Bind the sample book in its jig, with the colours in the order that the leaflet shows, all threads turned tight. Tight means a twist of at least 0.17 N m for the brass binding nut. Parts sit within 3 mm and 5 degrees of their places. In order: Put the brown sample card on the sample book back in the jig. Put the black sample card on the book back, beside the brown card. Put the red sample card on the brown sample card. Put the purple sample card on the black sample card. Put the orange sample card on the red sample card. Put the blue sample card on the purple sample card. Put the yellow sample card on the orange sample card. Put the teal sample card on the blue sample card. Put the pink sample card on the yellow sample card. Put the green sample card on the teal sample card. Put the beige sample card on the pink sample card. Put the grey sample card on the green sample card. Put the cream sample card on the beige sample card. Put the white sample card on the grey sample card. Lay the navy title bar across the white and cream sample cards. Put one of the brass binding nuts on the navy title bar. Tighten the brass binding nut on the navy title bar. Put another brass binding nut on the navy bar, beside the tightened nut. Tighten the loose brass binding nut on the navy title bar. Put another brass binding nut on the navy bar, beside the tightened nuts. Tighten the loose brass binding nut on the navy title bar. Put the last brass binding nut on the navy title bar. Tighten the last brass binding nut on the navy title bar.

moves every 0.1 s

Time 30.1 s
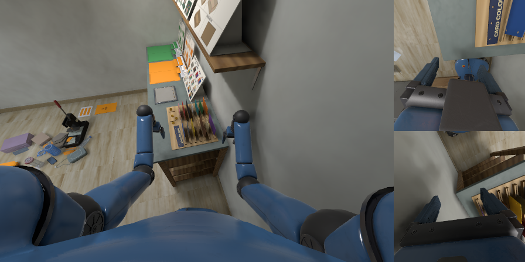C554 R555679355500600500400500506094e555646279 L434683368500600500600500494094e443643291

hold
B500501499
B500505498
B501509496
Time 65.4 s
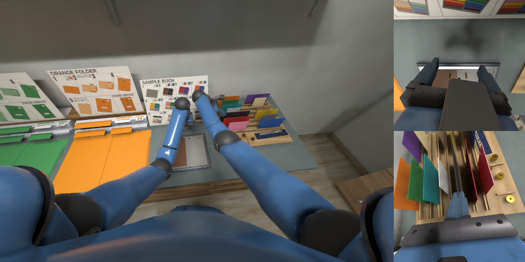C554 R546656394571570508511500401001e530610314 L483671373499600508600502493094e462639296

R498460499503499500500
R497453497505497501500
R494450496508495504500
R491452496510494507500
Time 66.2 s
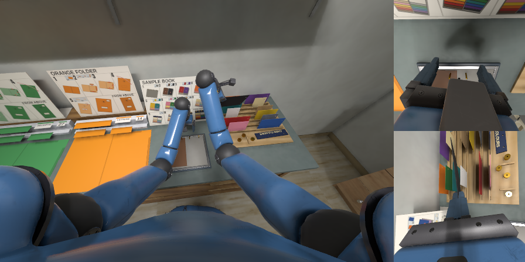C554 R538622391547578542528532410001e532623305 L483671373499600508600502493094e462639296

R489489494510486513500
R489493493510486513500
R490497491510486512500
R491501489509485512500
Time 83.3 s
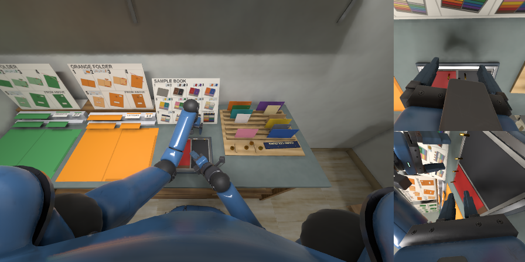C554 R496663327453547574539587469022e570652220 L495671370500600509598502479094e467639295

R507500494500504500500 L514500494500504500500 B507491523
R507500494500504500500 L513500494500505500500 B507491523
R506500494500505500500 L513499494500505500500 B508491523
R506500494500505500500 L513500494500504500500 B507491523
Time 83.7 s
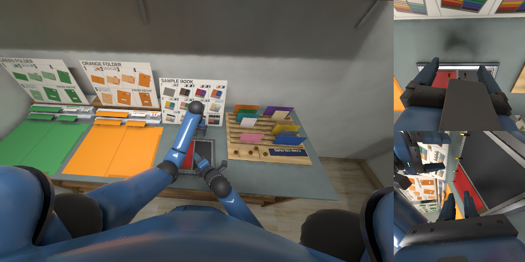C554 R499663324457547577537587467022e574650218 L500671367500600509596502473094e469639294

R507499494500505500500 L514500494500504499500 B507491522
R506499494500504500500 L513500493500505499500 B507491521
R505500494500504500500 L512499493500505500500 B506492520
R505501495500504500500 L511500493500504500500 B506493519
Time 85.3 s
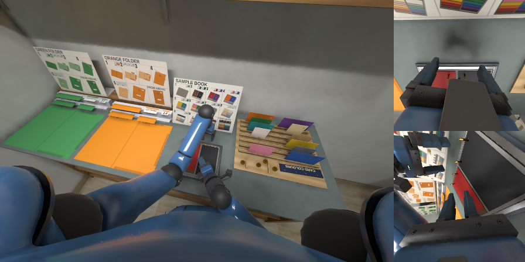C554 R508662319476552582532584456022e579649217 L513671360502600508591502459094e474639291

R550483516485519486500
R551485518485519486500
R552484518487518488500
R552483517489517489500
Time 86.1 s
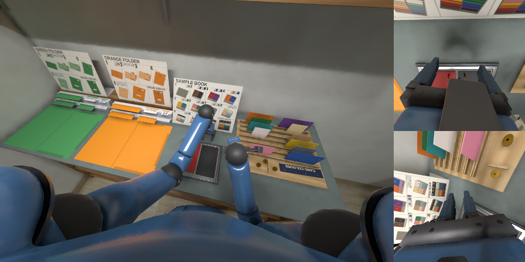C554 R554648334530576557522553418022e554655242 L513671360502600508591502459094e474639291

R552489517495510495500
R552492518495509495500
R551495520494508495500
R550498522493508496500
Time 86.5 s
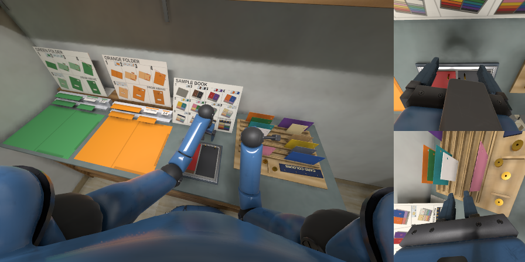C554 R574645340540578548514546412022e554653256 L513671360502600508591502459094e474639291

R549502524493508496500
R548504526492508496500
R546505527491509496500
R545506528491509496500
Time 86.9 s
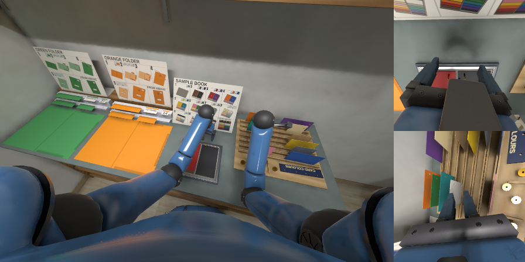C554 R598646353551581530504532405022e560649273 L513671360502600508591502459094e474639291

R543507530491509497500
R543506530490509497500
R542505531489509496500
R542504531490509496500
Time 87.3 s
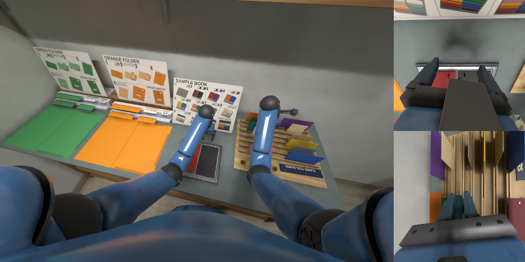C554 R614649364556582512493519402022e567638291 L513671360502600508591502459094e474639291

R539502529491508496500
R537501526491507495500
R535500524492506495500
R534500521494505495500
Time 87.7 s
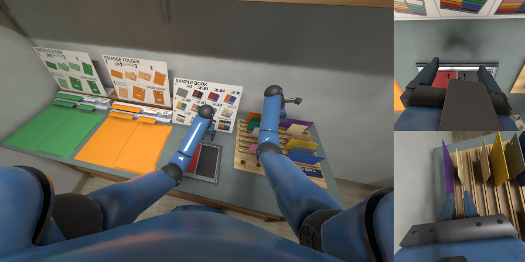C554 R634650378562578490480503402022e575621308 L513671360502600508591502459094e474639290

R528500516496504496500
R519500511498502498500
R510500507499501499500
hold
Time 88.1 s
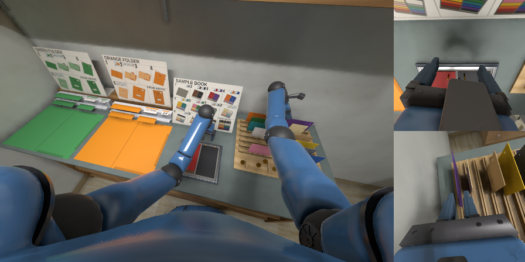C554 R643651383565574483476499403022e580606316 L513671360502600508591502459094e474639290

R500499501
R500499500
hold
R500506499
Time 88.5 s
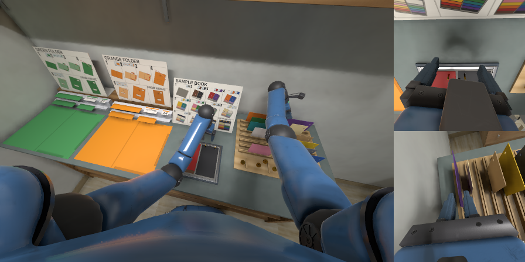C554 R643651383565574484476500403022e580606317 L513671360502600508591502459094e474639291

R500515500
R500520500
R501520500
R500515500
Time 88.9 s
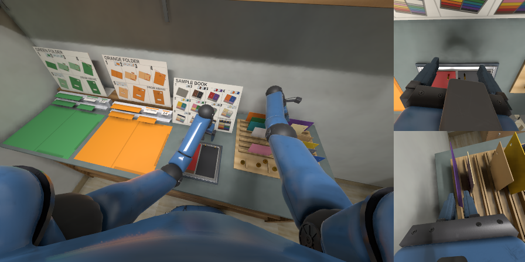C554 R643659383565574484476499403022e580604317 L513671360502600508591502459094e474639291

hold
hold
R500499499501500500478
hold
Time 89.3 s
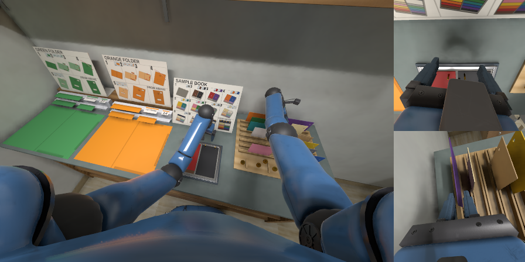C554 R643660383565574484476500403022e580604317 L513671360502600508591502459094e474639291

hold
hold
hold
hold
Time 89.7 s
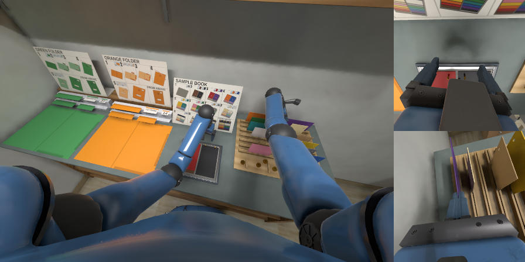C554 R643660383565574484476500403001e580605317 L513671360502600508591502459094e474639291

hold
hold
R500487500
R499476500500499500500
R496477498504497500500
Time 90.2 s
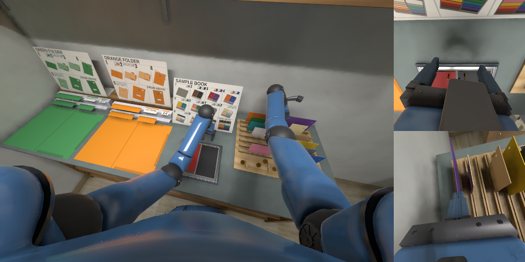C554 R643655383565575485477500403001e580607316 L513671360502600508591502459094e474639290

R493482495507496500500
R491486493508496500500
R491486493509495500500
R489484492510494500500
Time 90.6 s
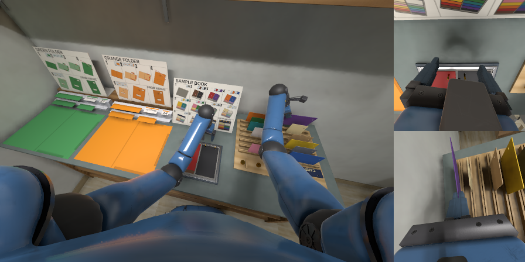C554 R638647380565576501485515402001e577621307 L513671360502600508591502459094e474639291

R486480490513491500500
R482477488515489500500
R479475484516487500500
R476475483517485500500
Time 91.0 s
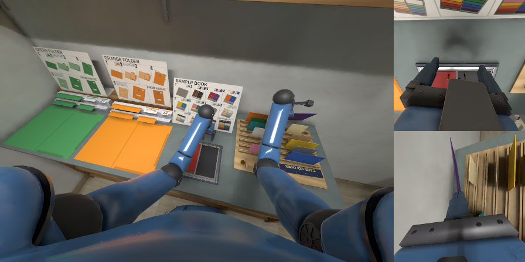C554 R631638375563573527500534406001e573635294 L513671360502600508591502459094e474639291

R474478485517484500500
R472481488516484500500
R470485491515483500500
R467489493515482500500
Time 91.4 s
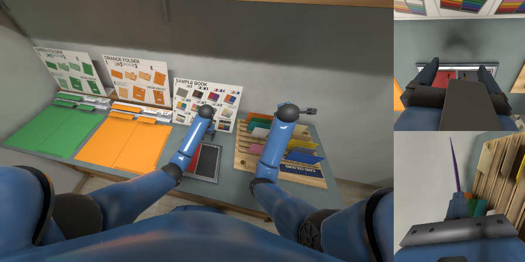C554 R616629369550561562525558423001e568645278 L513671360502600508591502459094e474639291

R463494494515482501500
R459499494515482502500
R455505491515483504500
R452510488515484506500
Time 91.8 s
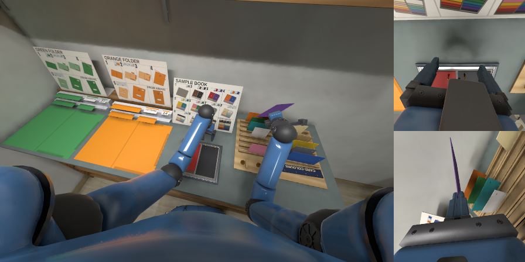C554 R597629366528545585540575447001e562652260 L513671360502600508591502459094e474639291

R451515484513485508500
R451519480511486509500
R454521475509488510500
R458522471506490510500
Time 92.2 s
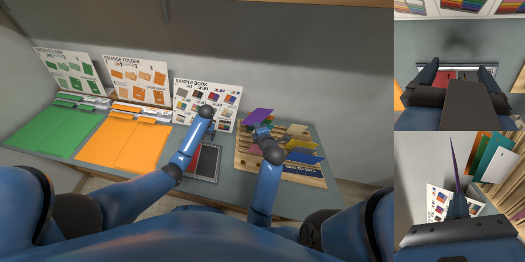C554 R577638356505534594537587467001e554655236 L513671360502600508591502459094e474639291

R461522468504492510500
R463521465503493510500
R465520461502494509500
R468519459501495508500
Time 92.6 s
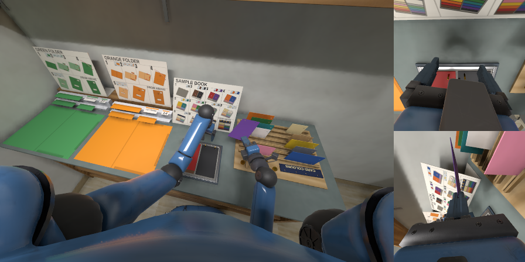C554 R560647339491530595527592474001e548650211 L513671360502600508591502459094e474639291

R470516457499495508500
R471515455498495508500
R472514454497495508500
R473512453496494507500
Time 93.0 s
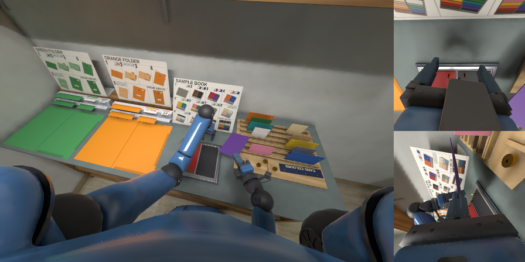C554 R548653319481532593518594472001e546638188 L513671360502600508591502459094e474639291

R473510453495493507500
R471509454495491507500
R466508460495487509500
R461507470496484511500
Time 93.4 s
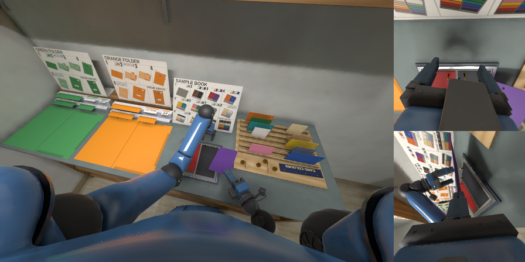C554 R534657300462535586511594467001e548624172 L513671360502600508591502459094e474639291

R461506494501483513500
R466505516505484514500
R479506526505490512500
R491509526502497509500
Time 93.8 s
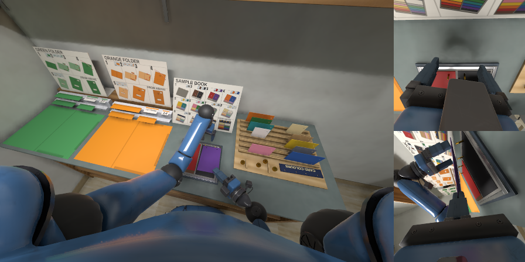C554 R522660306442522579499596473001e552632179 L513671360502600508591502459094e474639290

R497509520501501506500
R499505512501501503500
R499502505
hold
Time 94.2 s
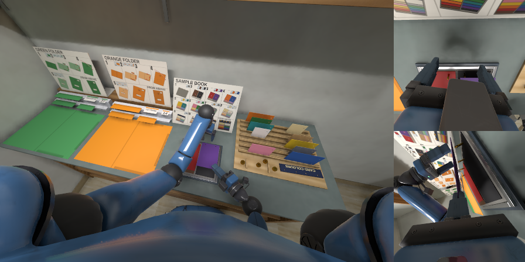C554 R522662310442518579494596473001e554637185 L513671360502600508591502459094e474639291

hold
hold
R500503501
R500506502500500501500
R500508502
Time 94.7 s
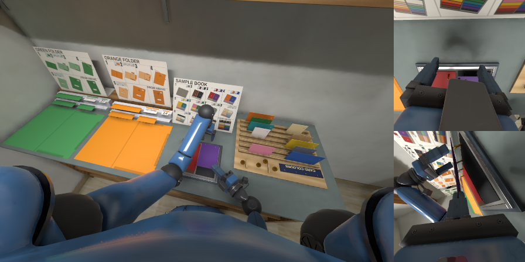C554 R522663311442519579494596473001e554637186 L513671360502600508591502459094e474639291

R500510500
R500510500
R500510500
hold
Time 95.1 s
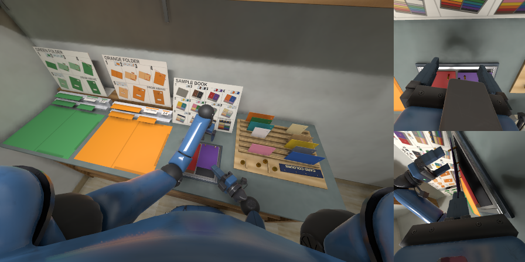C554 R522668311442518579493596473001e554638187 L513671360502600508591502459094e474639291

hold
R500500500
hold
R500500499500500500521
hold
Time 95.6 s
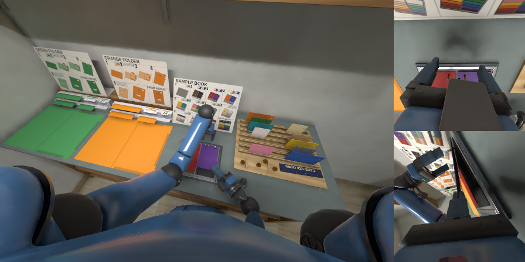C554 R522669311442518579494596473001e554638187 L513671360502600508591502459094e474639291

hold
R500500500
hold
hold
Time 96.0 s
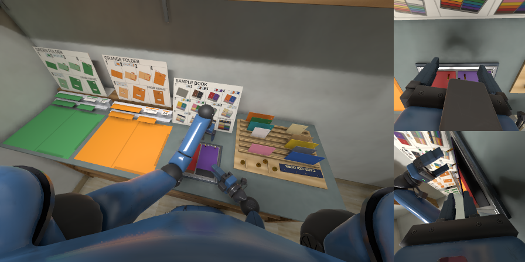C554 R522669311442518579494596473022e554638187 L513671360502600508591502459094e474639291

R500500499500499499500
R499504497498498492500
R498509494496497486500
R498511492495497483500
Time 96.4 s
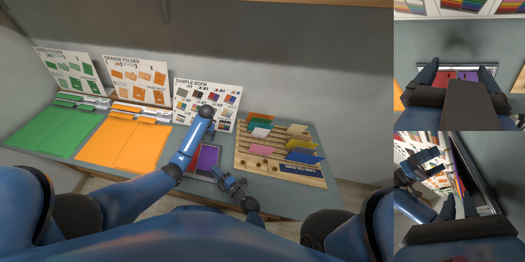C554 R521671310442527577505595470022e555638186 L513671360502600508591502459094e474639291

R498511490496497483500
R499506485497497488500
R501501482497499493500
R506496494495502495500
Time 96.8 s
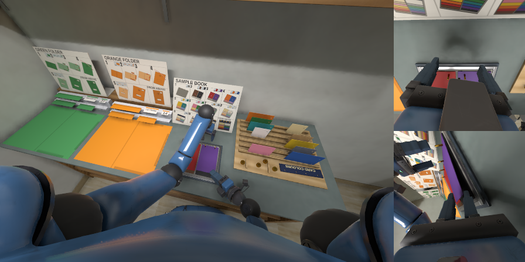C554 R521674303446542573524591465022e562634182 L513671360502600508591502459094e474639291

R512492512491505495500
R519489528488508494500
R525487538487509493500
R530487542487510493500
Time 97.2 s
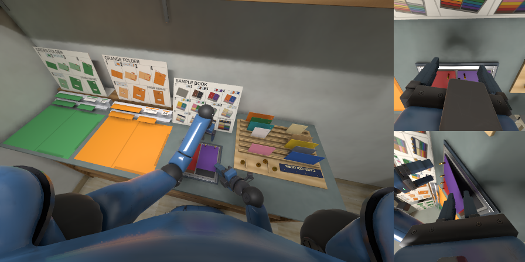C554 R529669314458558570527581449023e557642193 L513671360502600508591502459094e474639291

R532487541487512493500
R532487540488512493500
R531489540489511494500
R530491541489511494500
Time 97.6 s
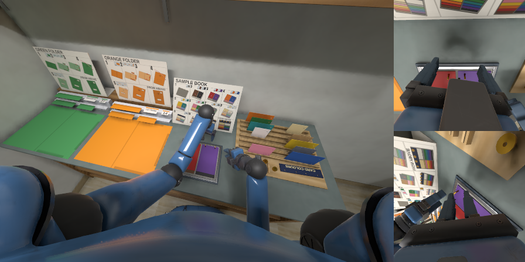C554 R543664332476573564524568430022e554653222 L513671360502600508591502459094e474639291

R529491542489511494500
R528491543490511495500
R528491542491511495500
R527491542490511495500
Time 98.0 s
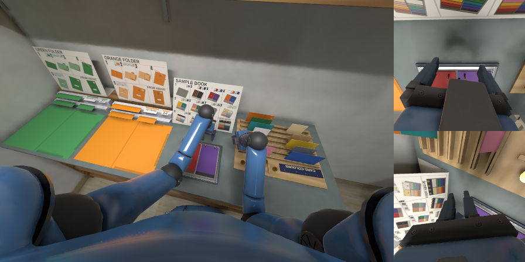C554 R557660351493584554515554417022e556654252 L513671360502600508591502459094e474639290

R527490541489511495500
R528489541489511495500
R528489541488511495500
R528489540487511495500
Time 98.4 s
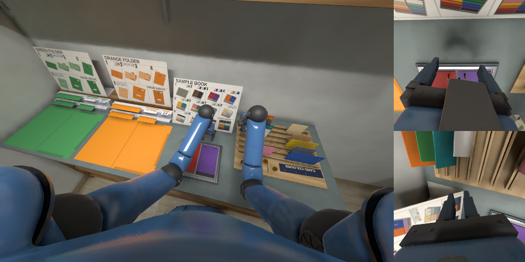C554 R569656370507592538504538407022e559645281 L513671360502600508591502459094e474639291

R528490538486512495500
R527492536486511495500
R526493534486511496500
R524496529487510496500
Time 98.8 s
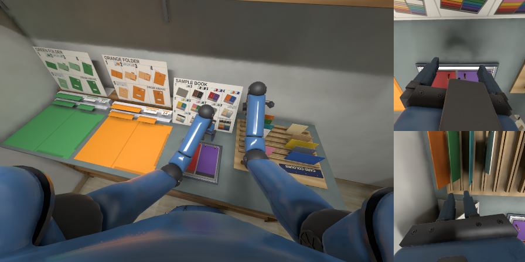C554 R581652386518597514488516402022e563627305 L513671360502600508591502459094e474639290

R521499525489508496500
R518501520491507497500
R513501515493505498500
R508502509496503499500
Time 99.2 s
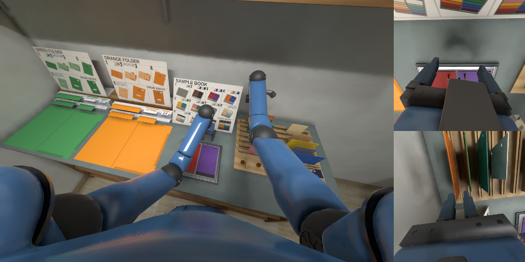C554 R590652395523597496478501403022e566607319 L513671360502600508591502459094e474639290

R503501504
R500500501500500499500
hold
hold
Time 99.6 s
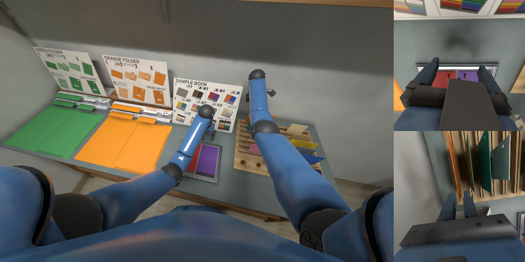C554 R590652396524597494476500403022e566604321 L513671360502600508591502459094e474639291

hold
R500509500
R501518499
R501521499
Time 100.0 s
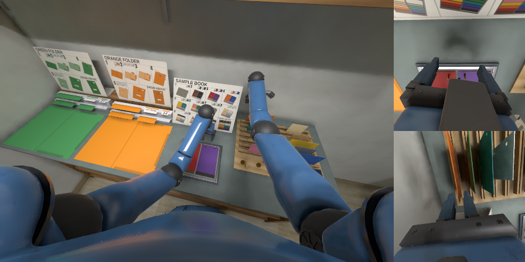C554 R591656396524597494477500403022e566605320 L513671360502600508591502459094e474639291

R500519500
R500512500
hold
hold
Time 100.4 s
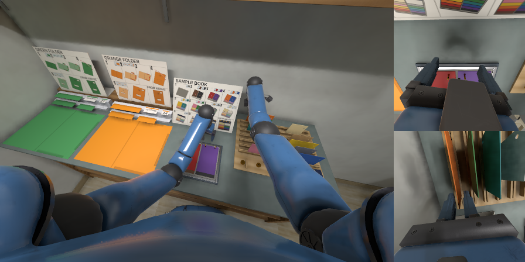C554 R591662396524597494477500403022e566605320 L513671360502600508591502459094e474639290

R500499499500500501478
hold
hold
hold
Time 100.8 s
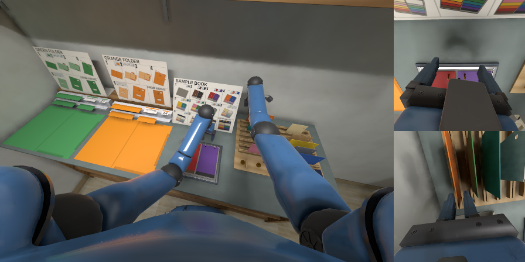C554 R591661396523597494477500403022e566605320 L513671360502600508591502459094e474639291

hold
hold
hold
hold
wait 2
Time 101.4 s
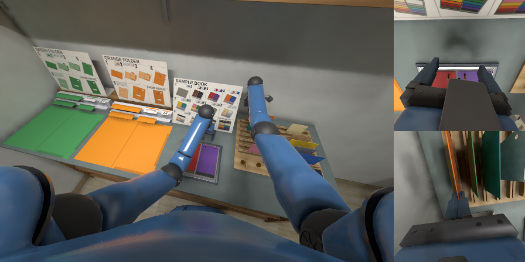C554 R591661396523597494477500403005e566605320 L513671360502600508591502459094e474639291

R500487500
R499475500501499500500
R496475499506495502500
R493481497510490505500
